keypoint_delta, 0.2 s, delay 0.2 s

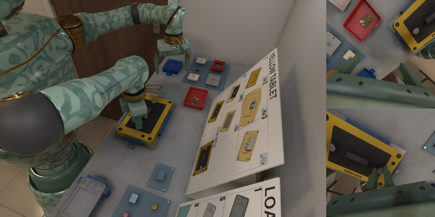R -88 513 452, -1 100 0, 32 1 -95, 17. L 33 460 697, -1 100 -1, -98 -1 -20, 110. Camera 565, 0 70 71, 100 1 0

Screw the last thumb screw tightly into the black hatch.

R499505502503499492498499507 L500500500
